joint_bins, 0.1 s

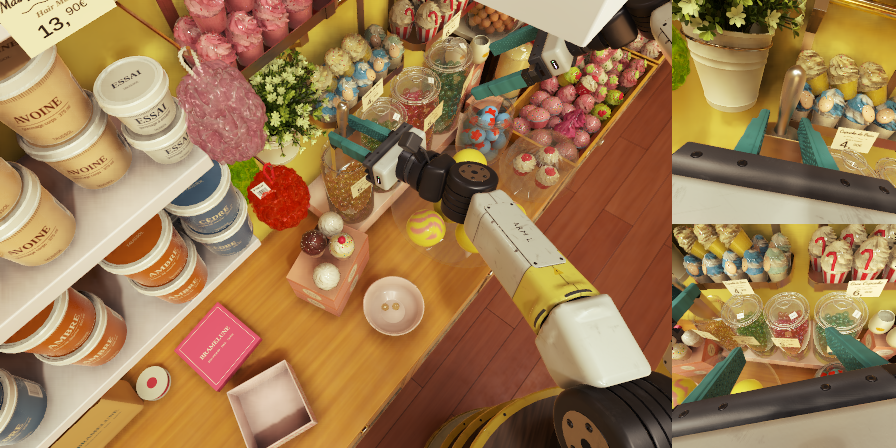R joints 52 15 -13 74 47 67 -79, 511 -639 358, 75 2 -67, 3 -100 0, 110. L joints -65 52 -21 67 -92 31 110, 709 -429 330, 95 -27 -17, -28 -96 -1, 40. Camera 448 10 934, 28 -38 -88, -89 -44 -9

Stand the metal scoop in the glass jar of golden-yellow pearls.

128 128 128 128 128 128 128 255 124 123 127 136 125 130 133 94
